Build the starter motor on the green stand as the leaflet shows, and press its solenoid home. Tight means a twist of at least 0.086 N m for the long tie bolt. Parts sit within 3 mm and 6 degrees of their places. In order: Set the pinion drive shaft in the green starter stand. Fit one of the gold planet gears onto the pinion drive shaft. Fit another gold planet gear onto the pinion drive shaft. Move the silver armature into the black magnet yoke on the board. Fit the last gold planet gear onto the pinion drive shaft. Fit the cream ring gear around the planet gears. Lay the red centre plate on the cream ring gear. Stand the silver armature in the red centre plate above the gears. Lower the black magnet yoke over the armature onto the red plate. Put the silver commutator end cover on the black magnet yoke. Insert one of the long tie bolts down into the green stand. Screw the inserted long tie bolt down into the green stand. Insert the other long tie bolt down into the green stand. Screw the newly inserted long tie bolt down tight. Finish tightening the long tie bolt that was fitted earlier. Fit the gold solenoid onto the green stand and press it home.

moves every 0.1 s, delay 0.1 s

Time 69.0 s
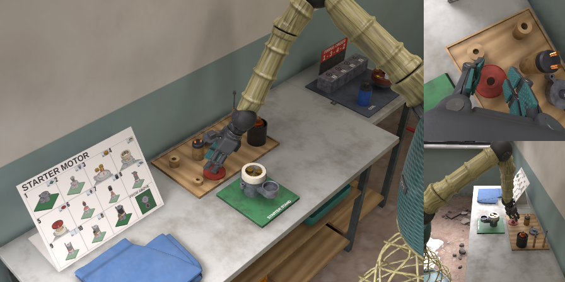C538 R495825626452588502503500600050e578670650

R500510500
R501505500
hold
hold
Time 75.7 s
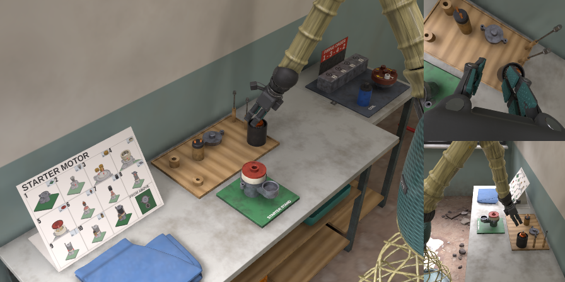C538 R536794663462589525557501582046e615636648

R505502534501505499500e498503503
R503500523e500502503
R501500511e500501502
Re500501501
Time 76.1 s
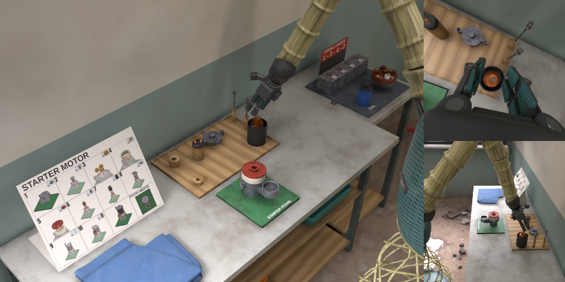C538 R538795677465589528562500578046e615637650

hold
hold
R500505498
R500512498
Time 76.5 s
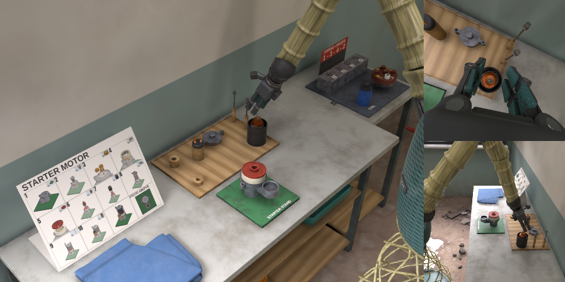C538 R538795677465589528562500578046e615638651

R500518499
R500521500
R500518499
R500512499e499512515
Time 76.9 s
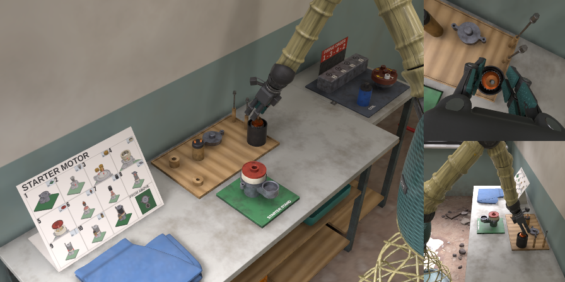C538 R538804677465589528562500578046e614646662

R500505499e499506507
Re500502503
hold
R500500500500500500470
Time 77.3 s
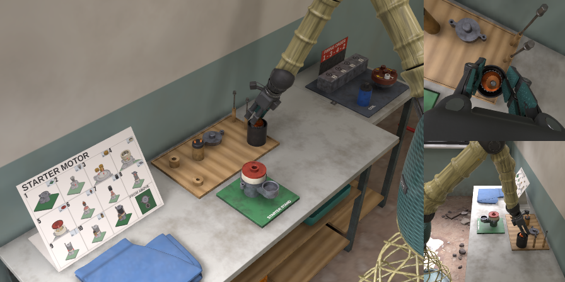C538 R538806676465589528562500578046e614648664

hold
hold
R501499499
hold
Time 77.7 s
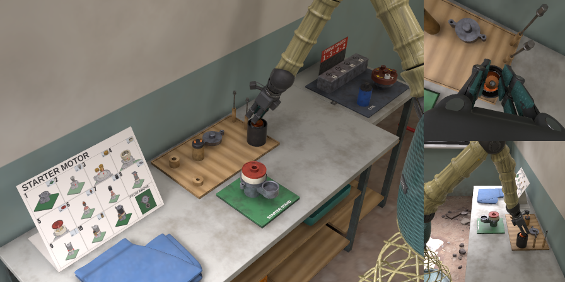C538 R538806677464589528562500578027e614648664

hold
R500491499
R500480499
R500465499e499467454
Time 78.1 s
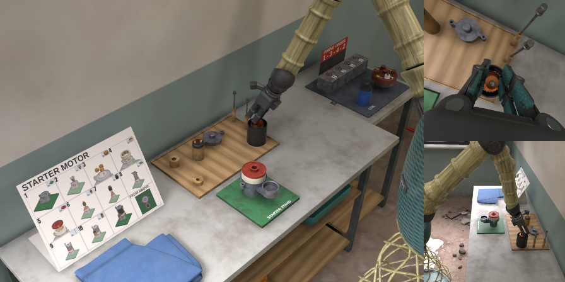C538 R538804677465589528562500578027e615644660

R501453498e500463440
R501459498e497470442
R500471499e490479447
R499478501e482485443
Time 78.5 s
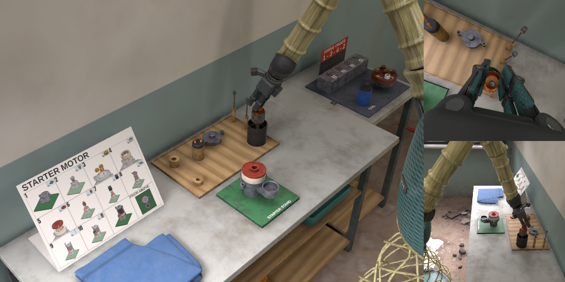C538 R538788676465589528562500578027e614631637

R499478501e475490430
R500476498e472495428
R502468493500499500500e475495417
R499459488501498500500e486495419
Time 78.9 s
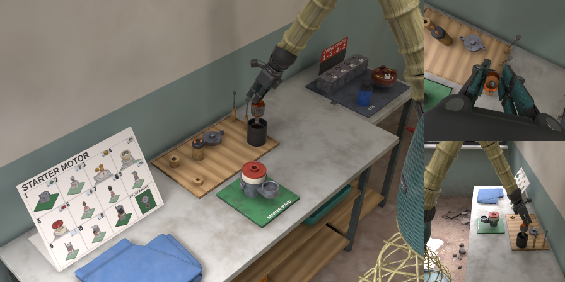C538 R538780676464589527562501579027e605627608

R498458481501496500500e497496429
R497461472501493500500e508495439
R495470461501491500500
R494481453500491500500e521491467
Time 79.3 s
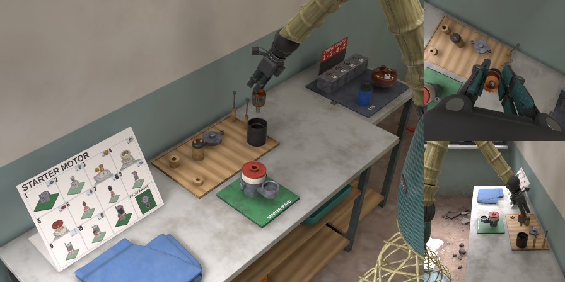C538 R537764666462589525555500584027e608625581

R494490449500491500500
R494494449500490500500
R494496448500490500500
R493496447499490500500
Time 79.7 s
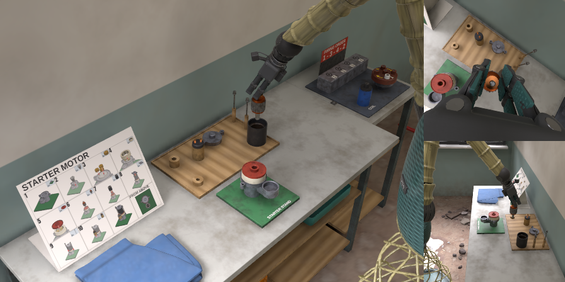C538 R534760644459589520543500590027e616622570

R494496447499490500500
R494496448500490500500
R494499448500490500500
R494504448499490500500e511497496
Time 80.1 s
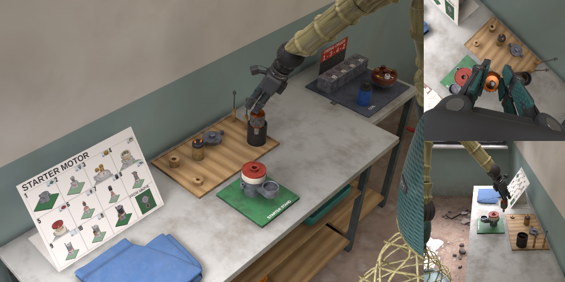C538 R531759621457589513529500596027e623621560

R494512453499492500500e507494518
R495522463499494500500e495496533
R497527475499496500500e486499542
R499524486e485502546
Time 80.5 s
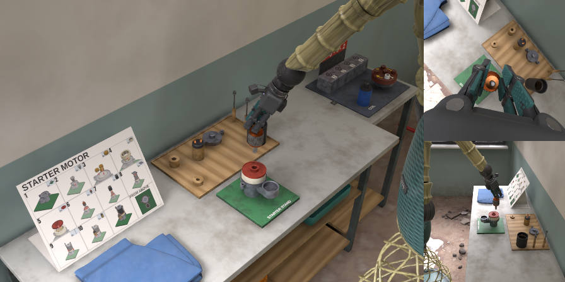C538 R529767603455589509519500598027e621619572

R501516495
R502505499
hold
hold
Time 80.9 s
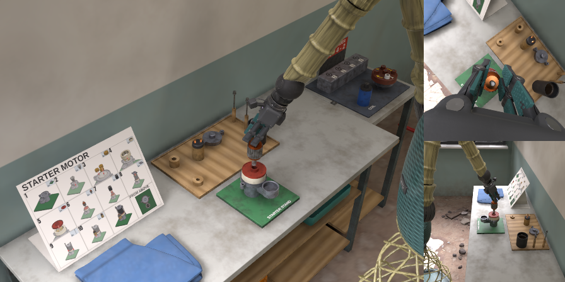C538 R529773601455589507518501598027e618620583

hold
R501499500
R501500500501500499500
R501501499
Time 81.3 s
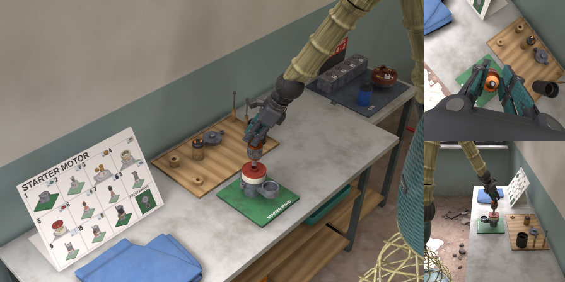C538 R529774601455589508518501598027e617620581

R501502498
R501503499
R501504501
R501503500
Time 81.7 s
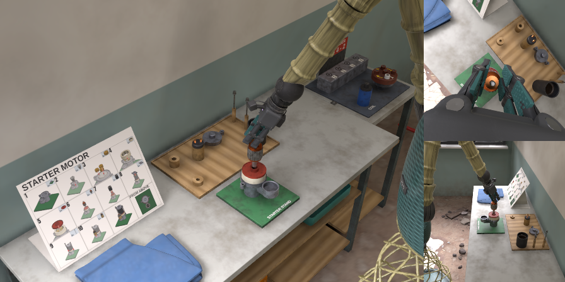C538 R529776601456589508518500598027e616621585

R501503499
R501503499
R501503500
R501503500
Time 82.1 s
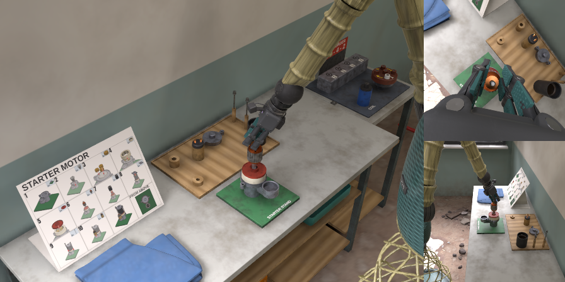C538 R529778600456589508518500598027e614622592

R502503499
R502503499
R501503499
R501503499
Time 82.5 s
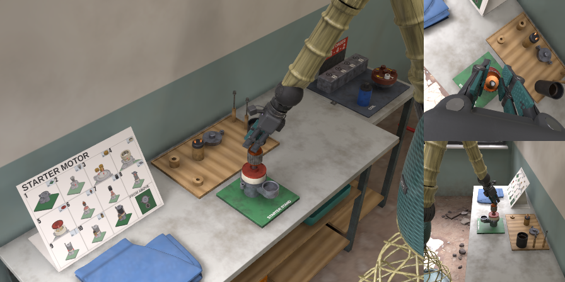C538 R529780600456589508518500598027e612623598

R501503500
R501503500
R501504499
R501504499
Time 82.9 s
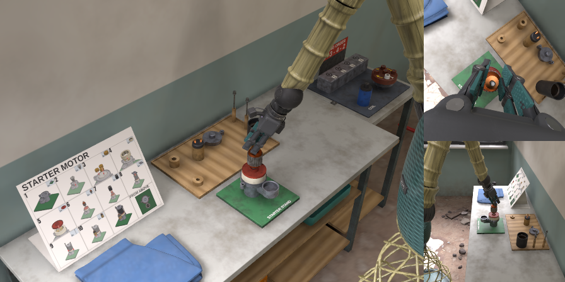C538 R529782601456589508518500598027e610624603

R501503499
R501501500
hold
hold
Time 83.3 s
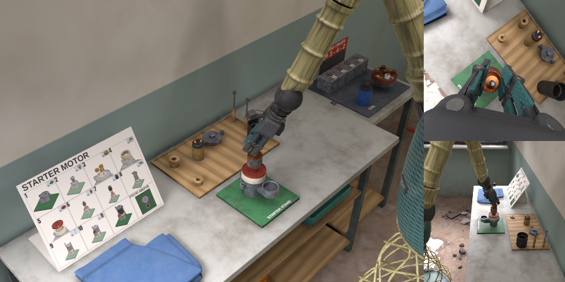C538 R529784600456589508518500598027e609625607

R500498500
hold
hold
R501498499
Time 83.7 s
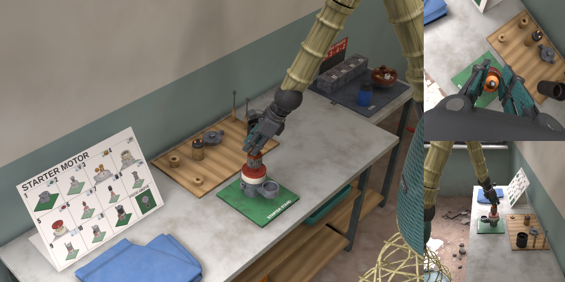C538 R529784601456589508518500598027e609625605

R501498499500500500510
R501500500500500500508
hold
R500501500
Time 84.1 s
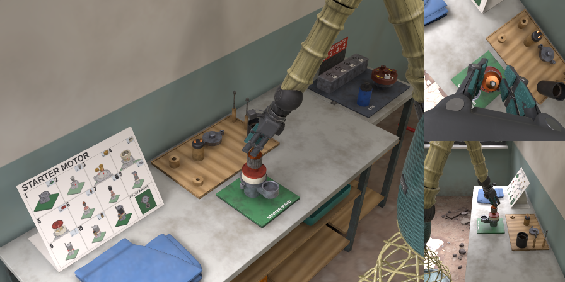C538 R529784600456589508518500598035e609625606

hold
hold
hold
hold
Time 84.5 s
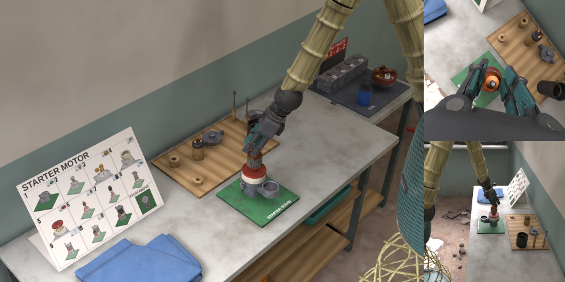C538 R529784600456589508518500598035e609625606

R500491500
R500483499
R501476498
R501474499500500500500
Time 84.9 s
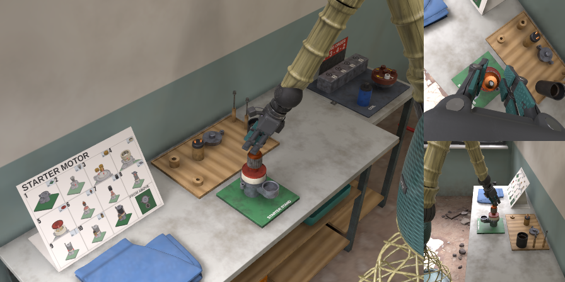C538 R529779601456589508518500598035e614621591

R499473499e519495430
R499477500e517498450
R501488501e509498483
Re503498505
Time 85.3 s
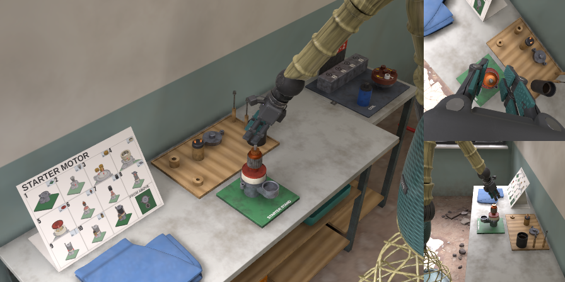C538 R529768600456589508518500598035e621620571

R499501501e501498513
Re501499512
R500493501500500500507
R502474508e520494485
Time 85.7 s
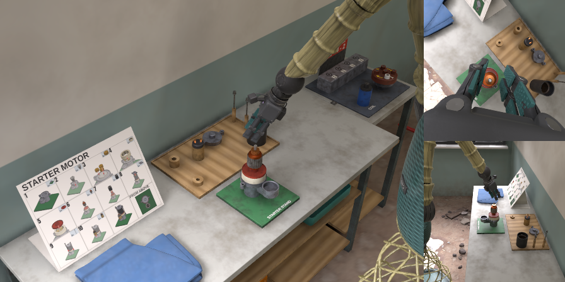C538 R529768601456590508518500598035e623619574

R503465519500501500516e526492485
R506482534e512494513
R507507545500501500509e495497545
R505525548
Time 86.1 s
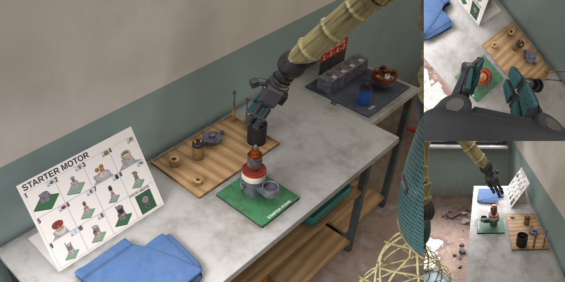C538 R531759611456589509519500598055e628616581

R505532545500501500510
R507533541
R507533541501501500510
R507534542
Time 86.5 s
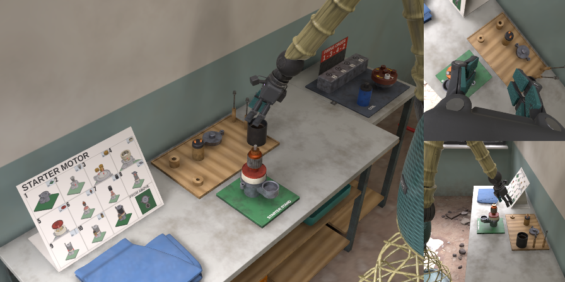C538 R533773631456589509520500598075e620621612

R506534542500501500509
R507533542
R507532541501501501507
R506533542501502501500
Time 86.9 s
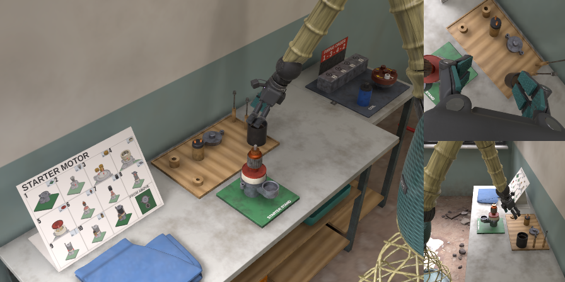C538 R535788650456589509521500598094e618632642

R506533541
R506531539
R505527535
R504520527
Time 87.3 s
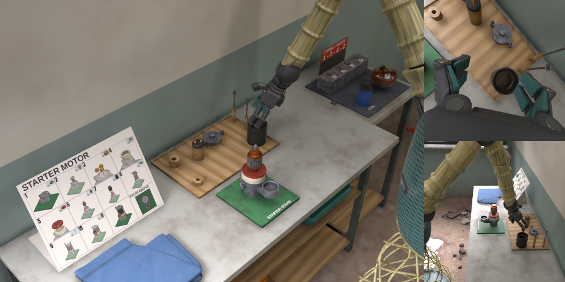C538 R537802668456589510522500598098e619645664

R503513517
R501505507
hold
hold
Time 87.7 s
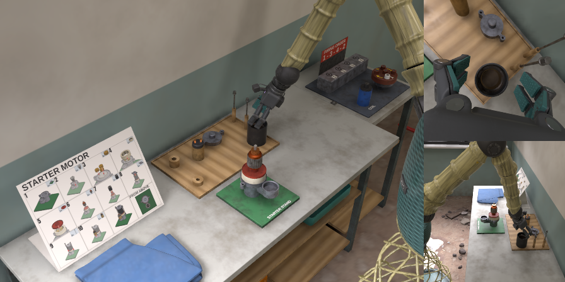C538 R538807675456589510522500597098e620649669

hold
R500509499e494506503
R501519499e492515512
R500528500e493524521
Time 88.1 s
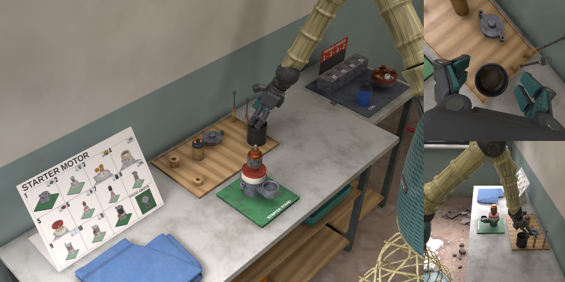C538 R539810675456589510522500597098e617652671

R500531500e494529525
R501526500e495525521
R500517500e497517514
R500508499e499509507
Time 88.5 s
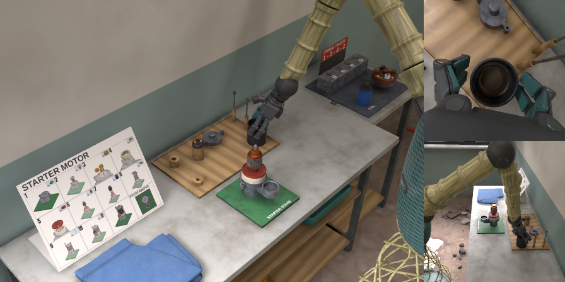C538 R538822675456589510523500597098e615662679

Re501503502
hold
R501499499500500500468
hold
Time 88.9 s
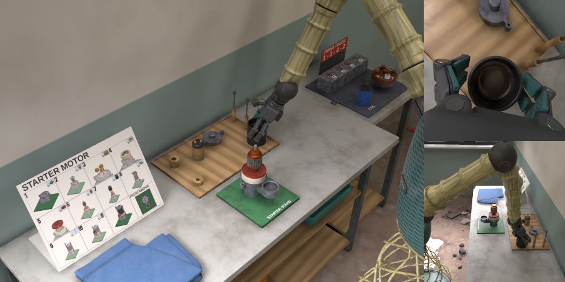C538 R538823675456589510522500597098e615663680

hold
hold
hold
hold
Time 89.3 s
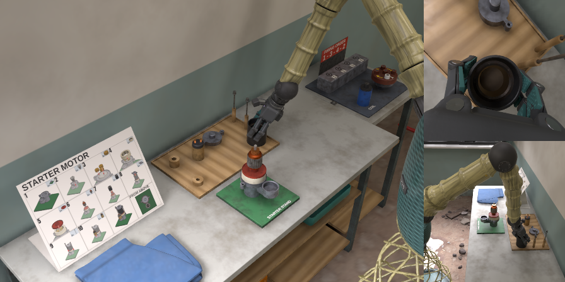C538 R539823675456589510522500597077e615663680

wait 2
R500490499
R499478498
R499462493500499500500
R500450485501498500500
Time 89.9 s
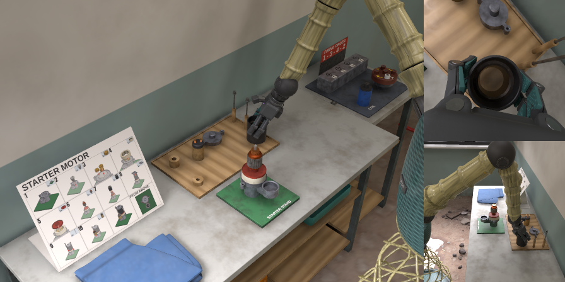C538 R538815674456589509522501598077e617655674

R498447475501496500500
R496452466500494500500
R495460460500493500500
R495465456500493500500
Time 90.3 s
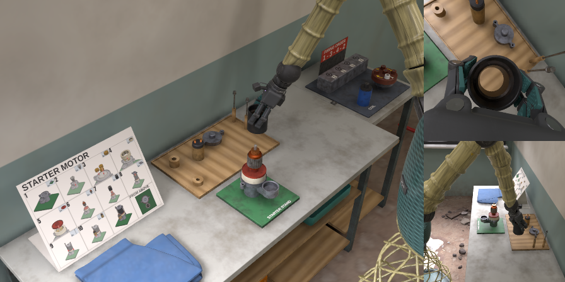C538 R537796661455589506514500599077e620638655

R494467453500493500500
R494467452501493500500
R495466451500493500500
R495467453500493500500
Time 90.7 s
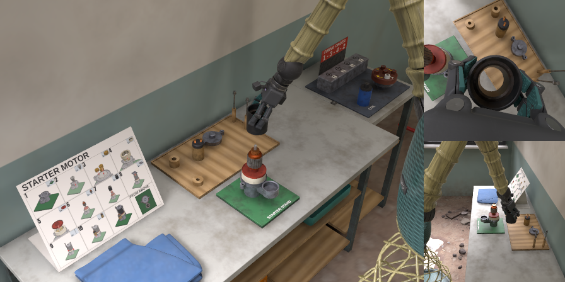C538 R535782640455589502504500600077e622627634

R494467454500493500500
R494467453500493500500
R494467452500493500500
R495469452500493500500e514487457
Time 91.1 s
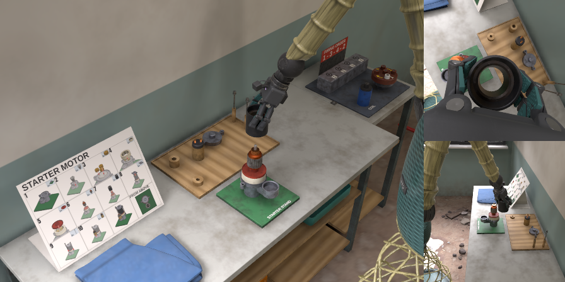C538 R533769619455589497493500600077e626618611

R494475452500494501500e512491463
R494484455500495501500
R496498468
R498509483
